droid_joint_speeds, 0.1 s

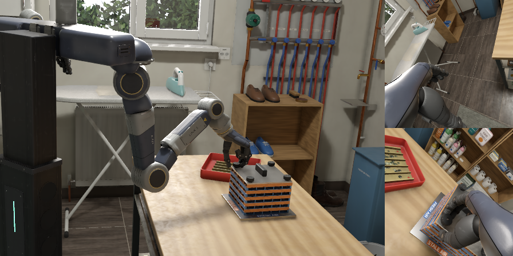R joints 49 16 -29 110 -2 -88 15, 450 -383 141, 1 0 -100, 82 -57 1, 30, tips 15 26 124, 24 72 126, 6 72 126, -10 40 66, -21 39 60. L joints -94 -66 144 125 79 -113 18, 337 359 363, 0 0 -100, -100 0 0, 96, tips 15 12 123, 21 -106 124, 4 -106 125, -13 -107 122, -28 -104 102. Torso joints 657. Base. Camera -1061 -1126 746, 82 50 -28, 54 -84 6

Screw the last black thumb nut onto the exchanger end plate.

[-0.22, 0.20, -0.05, -0.22, -0.06, 0.01, 0.26, 0.74, 0.000, 0.000, 0.000, 0.000, 0.000, 0.000, 0.000, -0.022, 0.003, 0.000, 0.000, 0.000, 0.000, 0.000, 0.000, -0.01, 0.00, -0.02, -0.02, -0.02, 0.01, -0.01, 0.00, 0.000, 0.000, 0.000, 0.000, 0.000, 0.000, 0.000, 0.000, 0.000, 0.000, 0.000, 0.000, 0.000, 0.000, 0.000, 0.000, 0.000, -0.001, -0.01]
